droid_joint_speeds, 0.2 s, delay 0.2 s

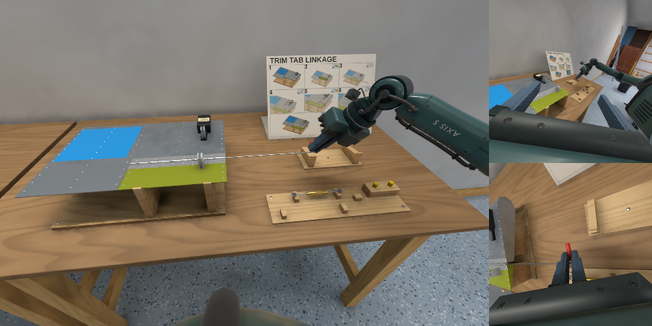R joints 69 55 -59 94 -92 73 33, 555 -240 119, 33 42 -84, 9 -91 -41, 7. L joints 2 38 59 134 -58 85 -18, 297 298 316, 57 -82 -7, -82 -58 1, 110. Torso joints 350. Base. Head -5 40. Camera 114 -7 448, 76 -7 -64, -9 -100 0

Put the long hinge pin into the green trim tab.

[0.00, -0.01, 0.00, 0.01, -0.01, 0.00, 0.02, 1.00, 0.00, 0.00, 0.00, 0.00, 0.00, 0.00, 0.00, 0.00, 0.000, 0.000, 0.000, 0.00, 0.00, 0.00]
